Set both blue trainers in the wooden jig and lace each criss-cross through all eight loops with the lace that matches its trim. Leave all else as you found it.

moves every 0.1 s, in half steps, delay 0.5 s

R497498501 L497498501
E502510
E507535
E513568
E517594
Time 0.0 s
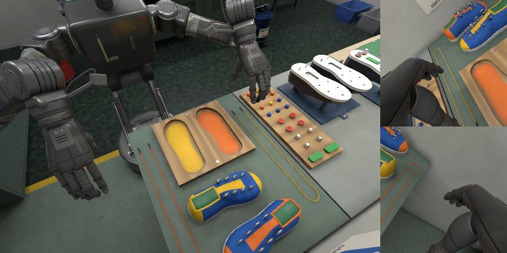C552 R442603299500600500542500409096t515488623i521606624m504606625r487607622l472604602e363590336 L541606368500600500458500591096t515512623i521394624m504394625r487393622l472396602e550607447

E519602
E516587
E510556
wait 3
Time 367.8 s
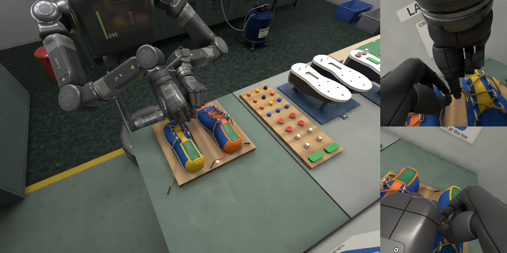C552 R494625354528596496533487407000t515538624i516554625m507543572r490540563l479539557e400614369 L498625358507573432454563563000t515460624i516444626m507456566r490458558l479459553e527631468

Lt501495499i501505499
Rm500501499r499501499 Lt500498500i500502500
Lt500501500i500500499
Li500499499
L498494504t500502499i500498499
R496496500 L502486514t500503500i500497500
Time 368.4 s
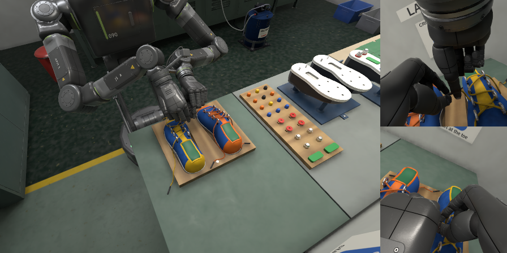C552 R494625354528596496533487407000t515538624i516554626m507544566r490541559l479540553e400614369 L498625358507573432454563563000t515460624i516444626m507456566r490458558l479459553e527631468

R492496498 L503476521t500504500i499496500
R480492490497500501500 L502478519498502499500t500504500i499498500m500501503r500501503l500501502
R467488481496500500500 L496484507497506501500m500502504r500501505l501502503
R454484472494502499500 L489492495496510503500m500502504l501502503
R447484467493502496500 L484496487495512502500m500501503r500501504l501501503
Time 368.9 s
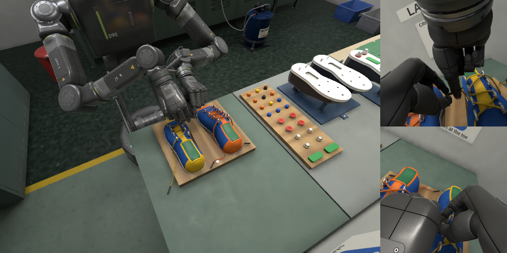C552 R494625354528596496533487407000t515538624i516554626m507544566r490542558l478541553e400614369 L498625358506573432454563563000t515462624i516442625m507456566r490458558l479459553e528630469

R447484467493502496500 L485498486496514500500r500500502l500500502
R450484470494502499500e454496484 L485500486496512500500m500500502r500500502l500500502
R455484473494502499500e458492486 L487498487495512502500
R457486474494502499500 L485500486495512502500m500499502r500500501l500500501
R463492477 L486498484495514502500l500500501
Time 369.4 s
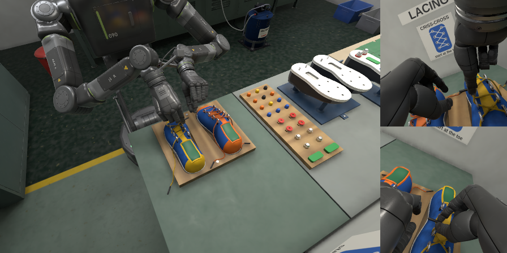C552 R487623349528596493532484407000t515538624i516554626m507544566r490542558l478541553e392614366 L498621360502572430457564564002t514466624i515439625m507458570r490459563l479461556e530629470

R469502482496502500500 L484500483495514502500
R485520490 L482498482495514502500m499499501
R498536499 L482500482495514502500
R505540503 L484500483495516502500
R506536501 L486500484495514502500
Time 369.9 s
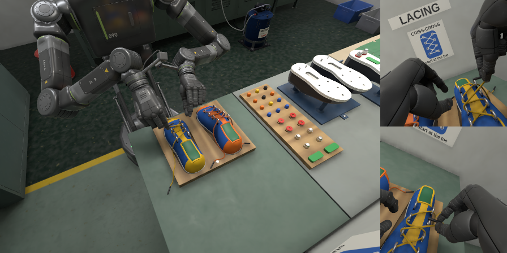C552 R475619341529595487531478407000t515538624i516554626m507544566r490542558l478541553e381614364 L494622356494569428463566566002t515466624i515439625m507458573r490459566l479461559e530628470

R509522491499500497500 L488498487496510500500
R510514485503498495500 L490498493497506501500
R508508488507494486500
R506506496514492478500e470512505
R505506503517490471500
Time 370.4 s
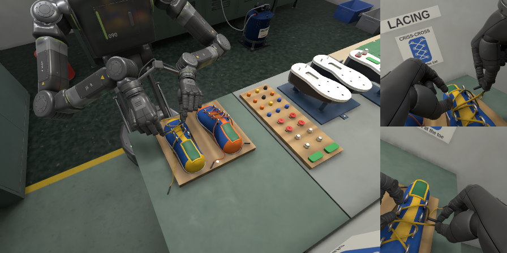C552 R473626340529595485530476408000t515538624i516554626m507544566r490542558l478541553e378618365 L490622351483565426471568567003t515466624i515439625m506457574r490459566l479461559e530628469

R505502503519488467500
R505502503521486463500
R508500502522486466500
R505500503518488473500 L497498501500502500500
R505498503513490479500 Le505494498
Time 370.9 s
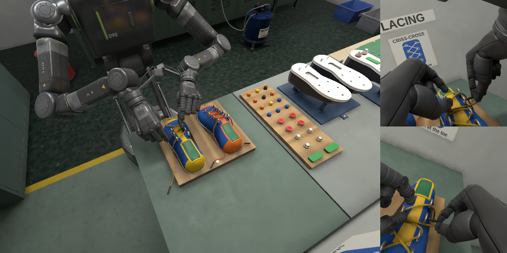C552 R476630337540591493531479407000t515538624i516554626m507544566r490542558l478541553e374621367 L488622350480564426473569567003t515466624i515439625m506457574r490459566l478461559e530628468

hold
R499498502503498495500
hold
hold
L499498502
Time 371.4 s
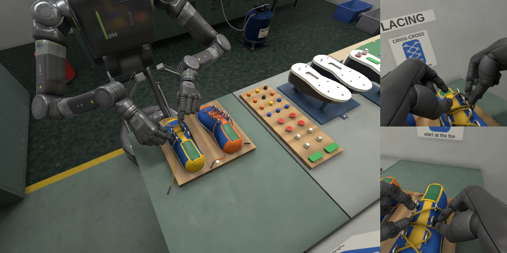C552 R479630339562577513537485408000t515538624i516554626m507544566r490542558l478541553e367625371 L488622350480564426473569567003t515466624i515439625m506457574r490459566l479461559e531627468

hold
hold
R501498503 L501498503
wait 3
L496498498504498502500
L496500496511494505500
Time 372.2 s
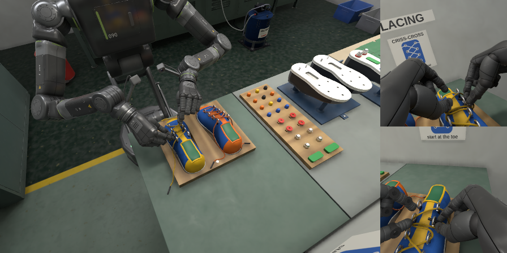C552 R479630339565574515538486408000t515538624i516554626m507544566r490542558l478541553e366626371 L488622350480564426473569567003t515466624i515439625m506457574r490459566l478461559e531627468

L494504490520492510500
L494508486527490514500
L491508482531488514500
L490508484531488514500e496478446
L490508484529488513500e494478450
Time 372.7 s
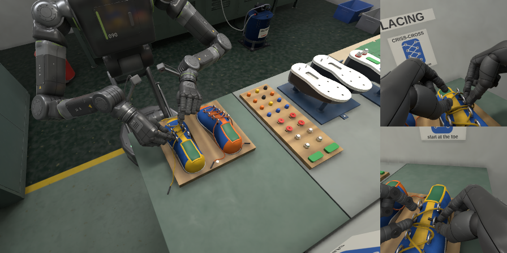C552 R480630339565575515538486408000t515538624i516554626m507544566r490542558l478541553e366626371 L488622349480566427471567569003t515466624i515439625m506457574r490459566l479461559e531627467

L492510485526490511500
L492508485518494509500
L492508489509496505500
L495506493
L496502496
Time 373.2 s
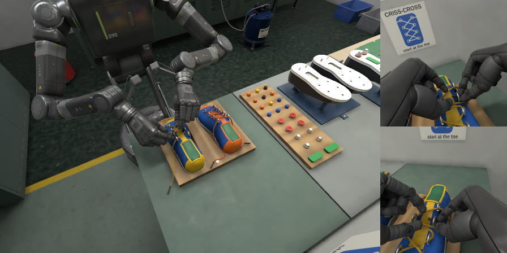C552 R480630339565575515538486408000t515538624i516554626m507544566r490542558l478541553e366626371 L486626346477580444457544579003t515466624i515439625m506457574r490459566l479461559e530622455

hold
hold
hold
Lt500496500i500504500
hold
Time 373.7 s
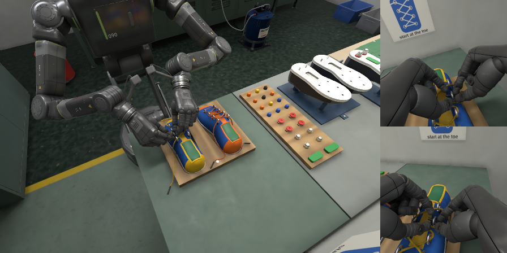C552 R479630339565574515538486408000t515538624i516554626m507544566r490542558l478541553e366626371 L485628343476583450453535581003t515466624i515439625m506457574r490459566l479461559e527621450

Lt500496500i500504500
Lt501496500i501505500
Lt501496500
Lt501500500i501505500
Lt501496498i501504498
Lt501493498i501505498m500500497r500500497l501499498
Lt501491498i501505498
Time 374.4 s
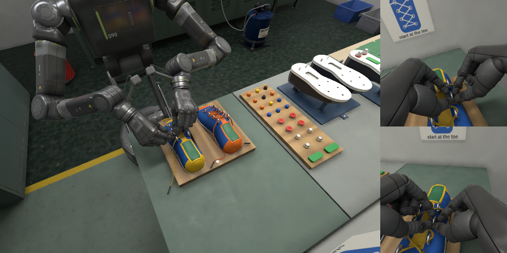C552 R479630339565574515538486408000t515538624i516554626m507544566r490542558l478541553e366626371 L485628343476583450453535581000t514463624i516444625m506457574r490459566l479461559e527621450

Li500506498m501500497r500500497l501500497
L499498502t501493498m501500497r500500497l500500498
Lt501495498i501505498m500500497l500500498
Lr500499498l500499499
Ll500499499
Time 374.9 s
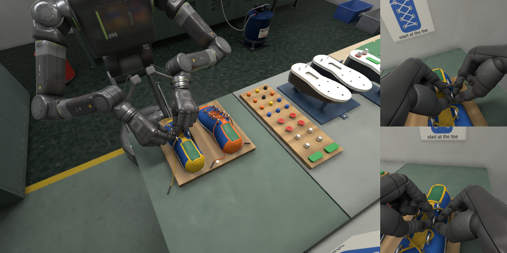C552 R479630339565574515538486408000t515538624i516554626m507544566r490542558l478541553e366626371 L485628343476583450453535581000t515462624i517446626m506457572r490459564l479461558e527621450

Lt501495499i500505499
hold
hold
hold
hold
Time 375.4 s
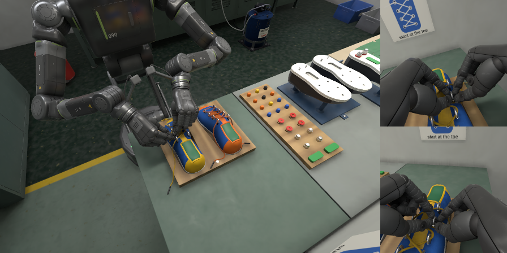C552 R479630339565574515538486408000t515538624i516554626m507544566r490542558l478541553e366626371 L485628343476583450453535581000t515461624i517446625m506457568r490459560l479460555e527621450

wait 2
Rt501505498i501496498m500500501r500500501l500500501
Rt500500499i500501499m500499505r500498503l500500502
R496494500t500496500i499506500m500499507r500499506l501499506
R486486497t500495500i499506500
R476476495m500499503r500500504l501499503 L501498503
R478472495504502493500m500500502l500500501 L507494508
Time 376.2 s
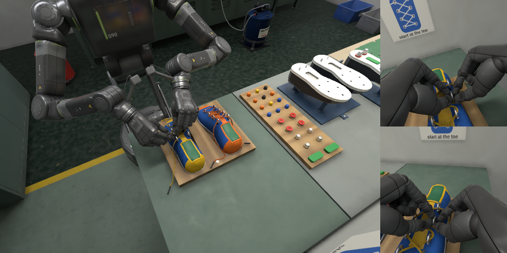C552 R479630339565574515538486408000t515538624i516554626m507544566r490542558l478541553e366626371 L485628343476583450453535581000t515462625i516446626m506457568r490459560l479460555e527621450

R487474495507502486500l500500501 L515488514
R498476499514504473500 L519488516
R504474500516504463500 L515488514
R506478501515504465500e492522521 L509492509497502501500
R506482501512502472500 L505494503495504502500
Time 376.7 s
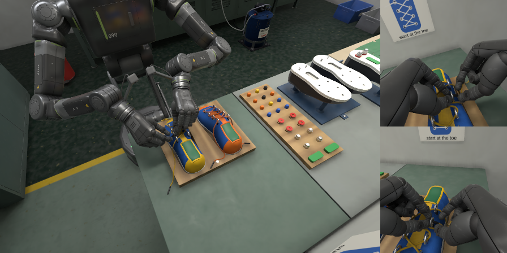C552 R477627338565574515538486408003t515533624i516560625m507543573r490540565l479539559e363624370 L485628343476583450453535581000t515462625i516445626m506457568r490459560l479460555e528621450

R504488500508502484500 L506496501487510504500
L511494501476514508500
L513492502470516510500
L513490502470518510500
L511490501473518509500
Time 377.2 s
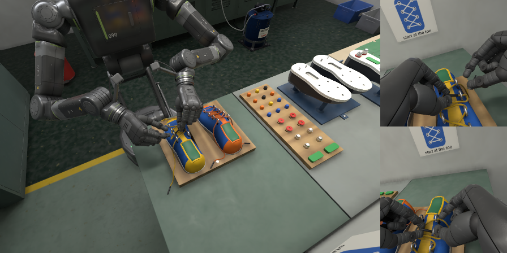C552 R477621338582554521532488406004t515533624i515561625m507543574r490540566l478539560e360629375 L489626346475582449453536581000t515462625i516445626m506457568r490459560l479460555e531620454

L511492501473516509500
L509494500473514509500
L509494500474514507500
L506492501479512505500
L504494502487508504500
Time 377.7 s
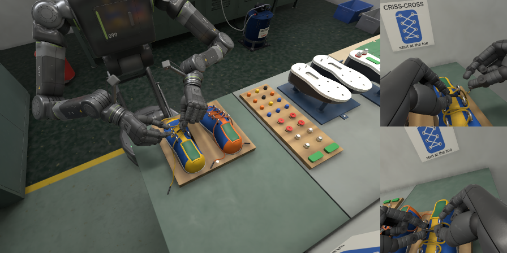C552 R478620338584549521530489405004t515533624i515561625m507543574r490540566l478539560e361630375 L491624345463568437461550578000t515462625i516445626m506457568r490459560l479460555e533623464

hold
hold
hold
L499498502
hold
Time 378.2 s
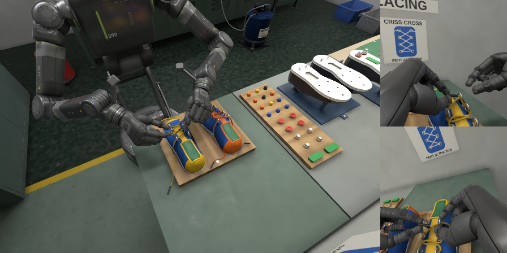C552 R478620338584550521530489405004t515533624i515561625m507543574r490540566l478539560e361630375 L493622344451552430466562571000t515462625i516445626m506457568r490459560l479460555e533625468

R504500504500500496500
R512504506502500492500
R524510510505502489500
R530512511505502489500
R531512514505500491500
R524508510
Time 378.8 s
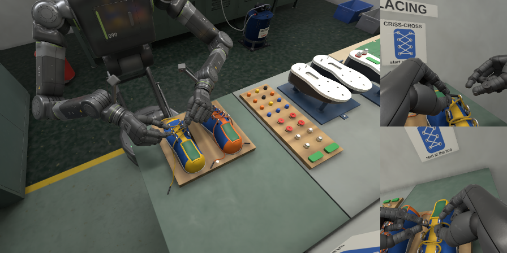C552 R478620338585549521530489405004t515533624i515561625m507543574r490540566l478539560e361630375 L493622344450551430466563570000t515462625i516445626m506457568r490459560l479460555e533625469

R514504507
R509502505
hold
hold
hold
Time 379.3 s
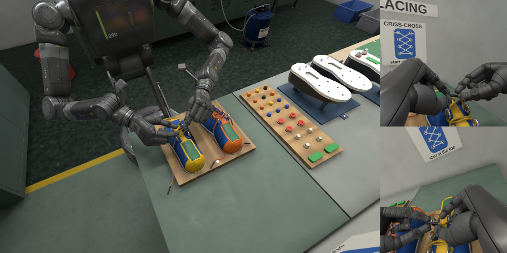C552 R485623340588542523529490405004t515533624i515561625m507543574r490540566l478539560e367634379 L493622344450551430466563570000t515462625i516445626m506457568r490459560l479460555e533625469

hold
hold
R497496501
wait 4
Rt500502500i500497500
Rt500504500i501495500
Ri501495500
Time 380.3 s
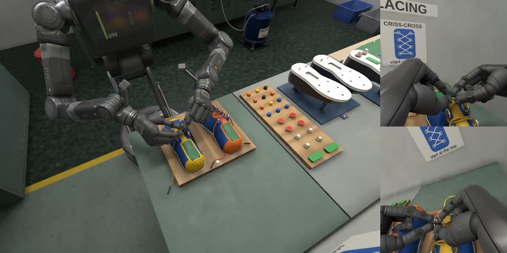C552 R486623340588542523529490405004t515533624i515561625m507543574r490540566l478539560e368635379 L493622344450551430466563570000t515462625i516445626m506457568r490459560l479460555e533625469

Rt500504500i501495500
Rt500504500i501495500
Rt500501500i500496500
Rt500503499i500495498m500500499r500500499l500500499
R499498502t501506498i501494497m500500497r500500497l501500497
Rt501508498i502492497
Ri501492498m500500497r500500497l501500497
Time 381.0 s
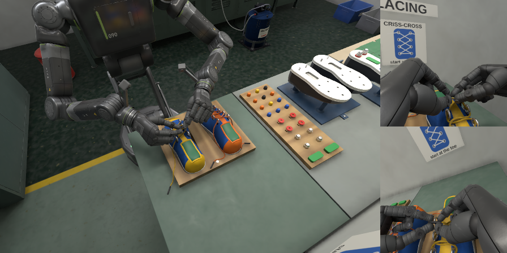C552 R486623340588542523529490405000t515537624i517555626m507543574r490540566l478539560e368635379 L493622344450551430466563570000t515461625i516445626m506457568r490459560l479460555e533625469

Rm500500497r500500497
Rm500500497l500500498
hold
Rt501508498m500500497r500501498l500501498
hold
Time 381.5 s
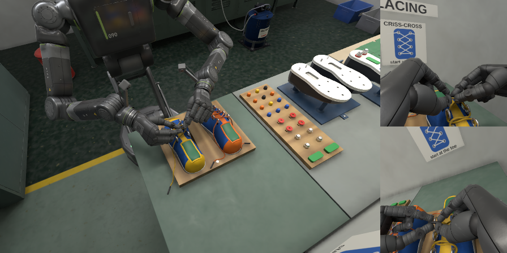C552 R486623340588542523529490405000t515538624i517553626m507544571r490540563l479539557e368635379 L493622344450551430466563570000t515462625i516445626m506457568r490459560l479460555e533625469

hold
Lt500497499i500503499
Rm500501499r500501499 Lt501500500i500501500
L499496502t500501500i500499500
L503496504t500502500i500498500
R499498502499500502500 L512492515t500502500i500498500
R499496502497502505500 L520488523501498498500t500503500i499497500
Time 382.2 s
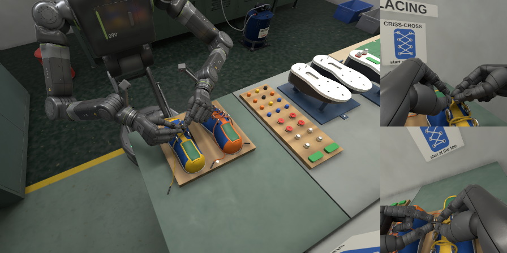C552 R486623340588542523529490405000t515537625i516553626m507544566r490541559l478540553e368635379 L493622345450551430466563570000t514462625i516445626m506457568r490459560l479460555e533625469

R500492500492502512500 L519490521503488495500t500503500i499495500m500500502r500500502l500500502
R501488498487502521500 L512496511507476490500t501502500m500501503r500501503
R502488496486502529500 L505498503510466485500i500498500m500500505r500502503e462544492
R503486495483502534500 L504498500512458481500m500500502r500501503l500500502
R503486495482502536500 L505500498513456479500m500500502
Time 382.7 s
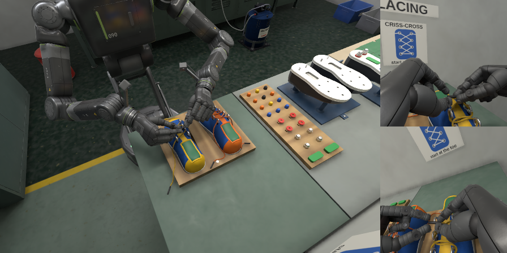C552 R486624340587543522529490405000t515537625i516553626m507545565r490541558l478540553e368635379 L496621347451551430466563570000t514465625i516443626m506457568r490459560l479460555e535623471

R503486495481502533500 L504500497512458481500m500500502r500500502
R504488496481502533500 L503498499510468485500l500501501
R504488496483504534500e532458472 L500498500505478489500r500500501l501501502
R504490497485502530500e529460474
R502494496486502524500 L497500501501496498500
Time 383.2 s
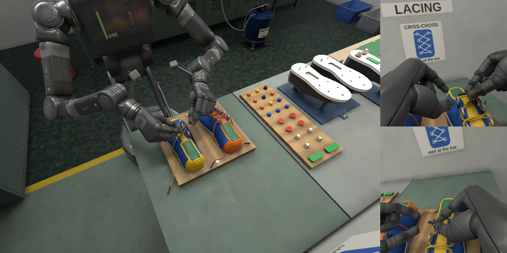C552 R487622339574566513530485406000t515537625i516553626m507545565r490541558l478540553e374628373 L499621348479562424455562564003t515466625i516440626m506457573r490460565l478460558e525633469

R502510496493502514500
R504518497496500507500
R504518500
R505508503
R508504506
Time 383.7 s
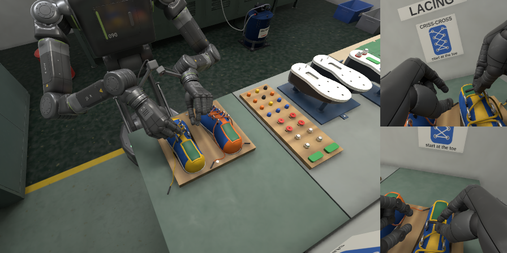C552 R487621337554584501533480408000t515537625i516553626m507545565r490541558l478540553e381619367 L501622347498567425449564558003t515466625i516440626m506457574r490460566l479461560e519637464

R510502507
R512502508
R512500506
R510500507
R506500505
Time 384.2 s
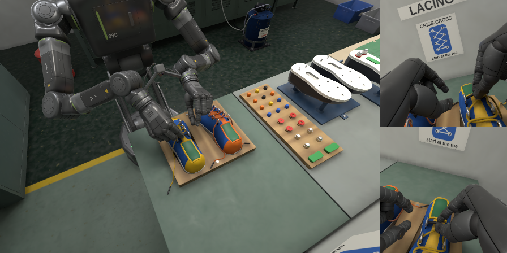C552 R489624337552586500534480408000t515537625i516553626m507545565r490541558l478540553e382620367 L500622347498567425449563558003t515466625i516440626m506457574r490460566l479461560e518637464

hold
hold
hold
L500498500504502504500
L499500497508506511500
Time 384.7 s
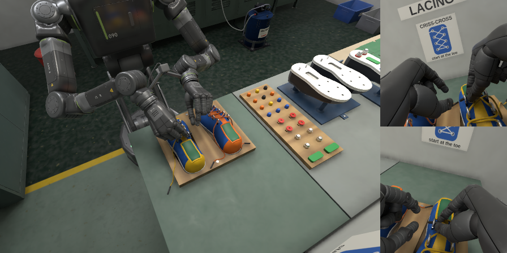C552 R492625338552586500534480408000t515537625i516553626m507545565r490541558l478540553e385620368 L501622347498567425449563558003t515466625i516440626m506457574r490460566l479461560e518637464

L499500493513508518500
L498504490517510524500e527470482
L499506488520512528500e530466481
L498506490521514529500
L498506490521514529500
L496506489520512528500
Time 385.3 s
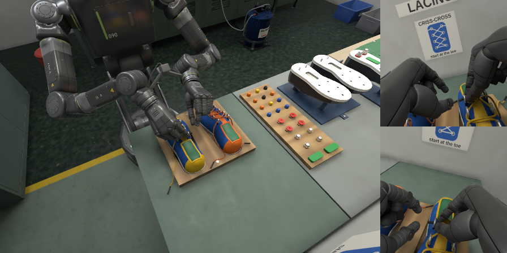C552 R492625338552586500534480408000t515537625i516553626m507545565r490541558l478540553e385620368 L500622347492569428448559562003t515466625i516440626m506457574r490460566l479461560e521635463

L497508487520512526500
L497506487519512525500
L496508489513508518500
L494508490506504510500
L493506492
